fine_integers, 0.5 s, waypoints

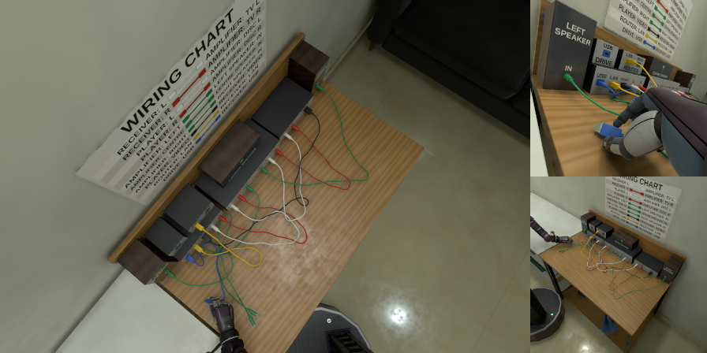R 395 -399 17, 43 -44 -79, -15 -89 42, 7, tips 15 28 105, 13 59 107, 5 37 57, -8 35 51, -18 34 46. Base. Camera 187 -525 1240, -3 -24 -97, -99 14 0
39536,-39868,1671,25996,-559,6454,744,1463,2810,10471,1254,5906,10727,505,3722,5698,-823,3507,5123,-1834,3401,4603,0,0,0

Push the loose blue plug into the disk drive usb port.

39550,-39871,1649,26000,-559,6456,356,1463,3110,10471,1258,5784,10718,500,3726,5695,-825,3515,5118,-1817,3405,4595,0,1,-1
